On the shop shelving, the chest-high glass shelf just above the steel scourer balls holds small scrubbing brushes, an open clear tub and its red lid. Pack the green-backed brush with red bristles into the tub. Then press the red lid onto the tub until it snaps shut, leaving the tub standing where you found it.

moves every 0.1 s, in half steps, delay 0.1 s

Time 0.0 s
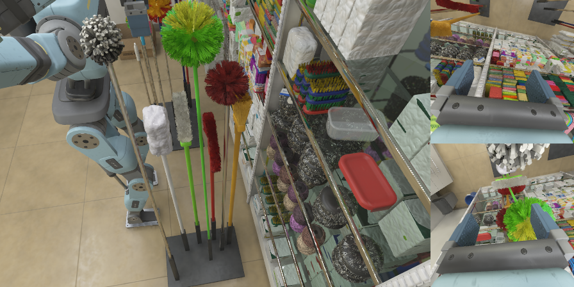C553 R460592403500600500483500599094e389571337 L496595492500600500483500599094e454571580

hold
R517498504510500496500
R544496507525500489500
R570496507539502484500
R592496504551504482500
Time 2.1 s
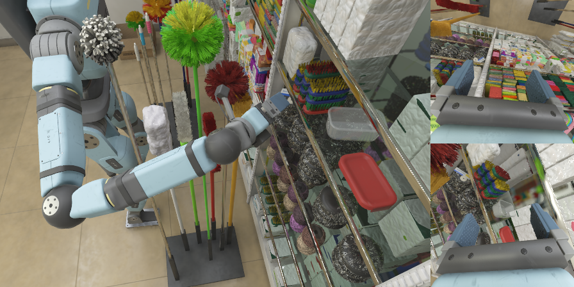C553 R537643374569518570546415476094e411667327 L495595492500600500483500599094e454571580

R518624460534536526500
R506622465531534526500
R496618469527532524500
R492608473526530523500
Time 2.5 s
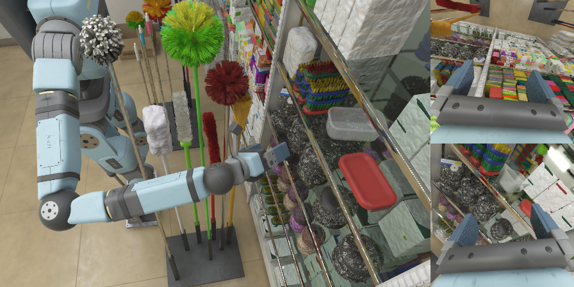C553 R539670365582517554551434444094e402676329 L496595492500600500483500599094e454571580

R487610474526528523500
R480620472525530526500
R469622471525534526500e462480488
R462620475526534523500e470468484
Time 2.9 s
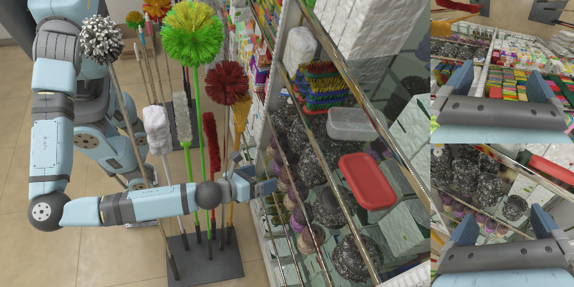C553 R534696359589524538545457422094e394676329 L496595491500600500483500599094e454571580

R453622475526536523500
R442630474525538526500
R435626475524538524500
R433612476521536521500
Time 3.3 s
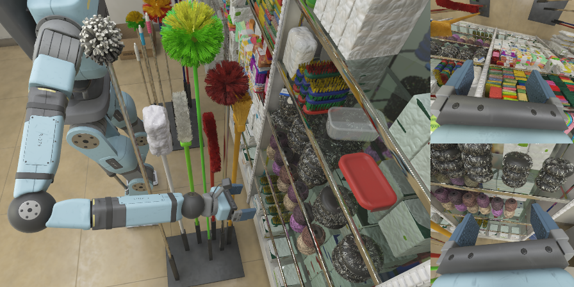C553 R522723354592534518526481405094e391666325 L496595492500600500483500599094e454571580

R428604479520536520500
R418604480522538518500
R412600479520540517500
R408592481517540517500
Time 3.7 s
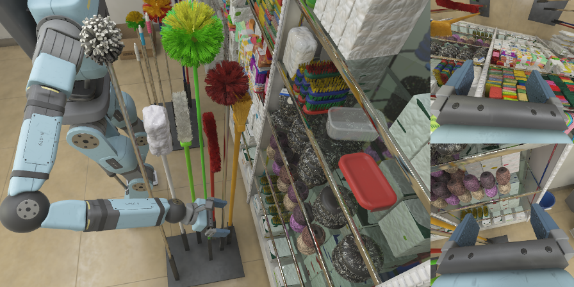C553 R504746349589545498498498400094e386666325 L496595492500600500483500599094e454571580

R407584483516540515500
R406578485516540512500
R397574487515542511500
R385574488515546508500
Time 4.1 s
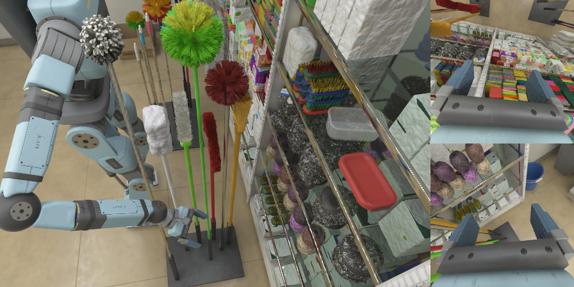C553 R482764346580555477467509406094e376672328 L496595492500600500483500599094e454571580

R379568490514548506500
R377558494514548506500
R380548497511548503500
R381542502510550502500
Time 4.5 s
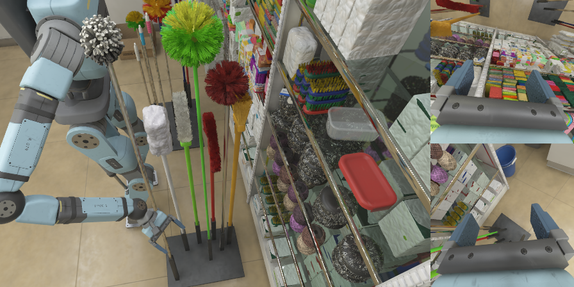C553 R455777344565562456435516426094e357680338 L496595491500600500483500599094e454571580

R379536509508552500500
R374532515507554499500
R375524525507556496500
R376518535507558493500
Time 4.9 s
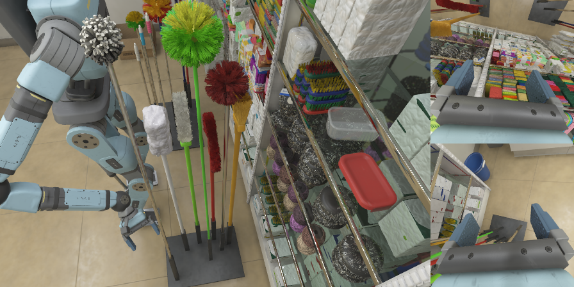C553 R428784348544565438411521459094e338686353 L496595491500600500483500599094e454571580

R388514552509558492500
R407510567509554492500
R434508567510544494500
R461508559509530495500
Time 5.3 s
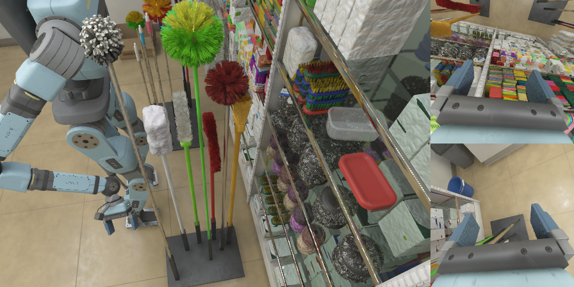C553 R407787361521568430404528499094e323691373 L495595492500600500483500599094e454571580

R482506537506518498500
R495502515
hold
hold
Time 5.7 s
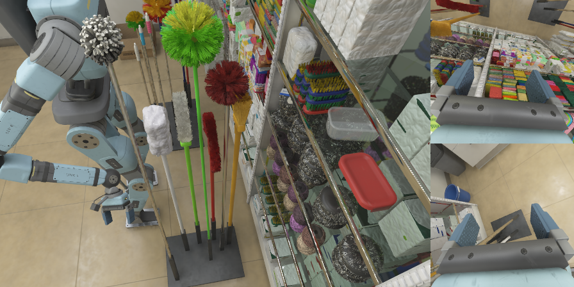C553 R405787366516570430405529507094e321693379 L496595492500600500483500599094e454571580

R500502506503500500472
R498506537514504504500
R499510574525510507500
R508510602532508509500
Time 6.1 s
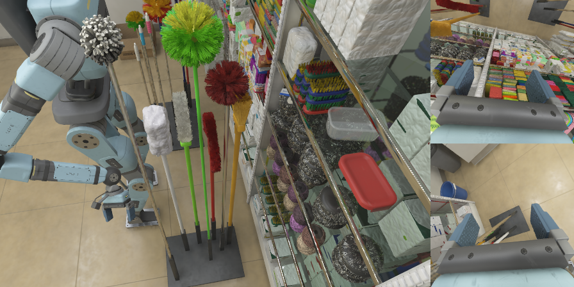C553 R404789374511577437404526514094e321695381 L496595491500600500483500599094e454571580

R523508619535504509500
R540502623534500508500
R554496618530494503500
R566492613523490498500
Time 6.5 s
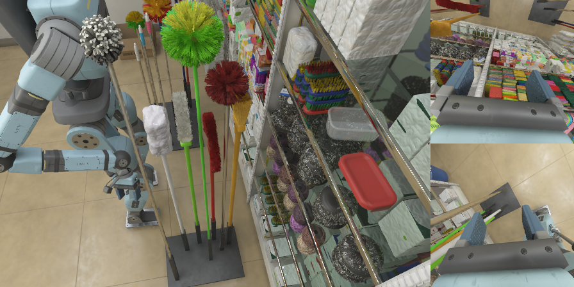C553 R412789400507590457403517519066e325703388 L496595492500600500483500599094e454571580

R575486605516486494500
R585480598510484491500
R591476590506482489500
R597470585502482485500
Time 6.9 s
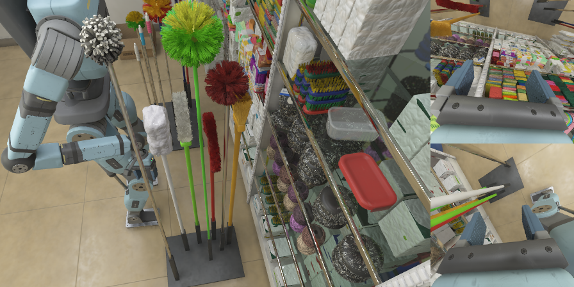C553 R431785422517593467403521508066e336714395 L495595492500600500483500599094e454571580

R599464581497482481500
R598458574494482481500
R595452568493484480500
R595446565490484477500e584538513
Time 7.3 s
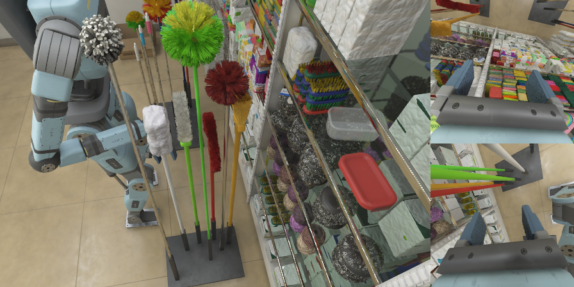C553 R452775439535587466407535495066e351725402 L496595492500600500483500599094e454571580

R595440565486486475500e595534507
R594434561486488475500e590530519
R592428558486490475500e592526522
R589420555485494474500e590524529
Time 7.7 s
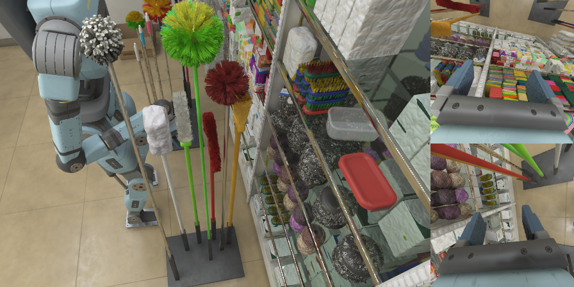C553 R473761453554575461416551481066e372732405 L496595491500600500483500599094e454571580

R588412550483496472500
R582408544485500474500
R580406536487504474500
R579402526487510474500
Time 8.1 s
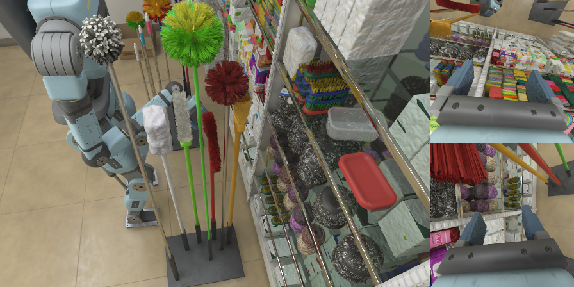C553 R492741462567558454427564475066e391735415 L496595492500600500483500599094e454571580

R578396516489514475500
R573394507493516477500
R570394497497520479500
R567394488500522482500
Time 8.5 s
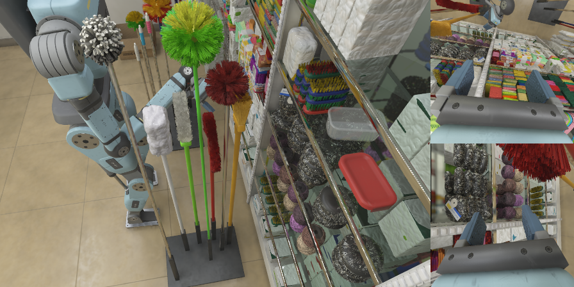C553 R508717464569543441437575479066e409734426 L496595492500600500483500599094e454571580

R565392482504524483500
R558392475508526485500e569476565
R554392471511528488500e562472573
R549394465515528490500
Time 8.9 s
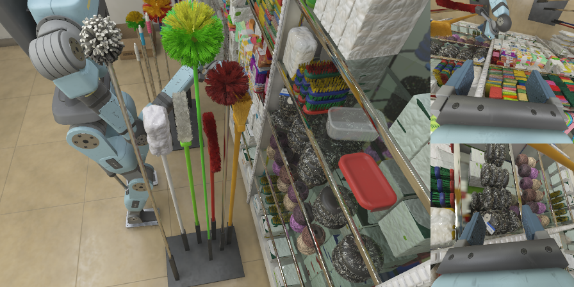C553 R522693459561539431443582496066e425728440 L496595491500600500483500599094e454571580

R546392462519528488500
R544392456526528490500
R542394451532526490500
R541398450537524491500
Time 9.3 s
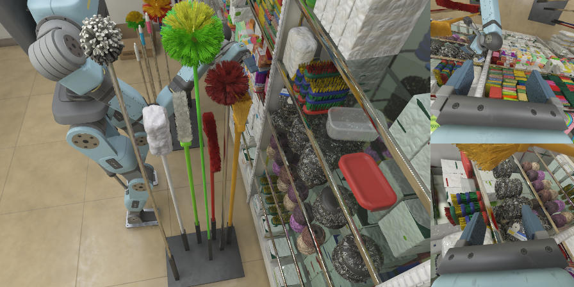C553 R532670449549549428451584524066e444717451 L496595492500600500483500599094e454571580

R542402451544520493500
R545410452550516490500
R548422452556510488500
R552438456559504485500
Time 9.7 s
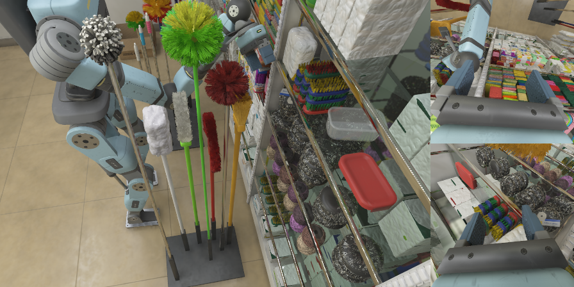C553 R542650438545571445461571559066e463698460 L496595492500600500483500599094e454571580

R554454465559500482500e553432512
R558470472558498481500e542444505
R561480478557498476500
R559490485555498475500
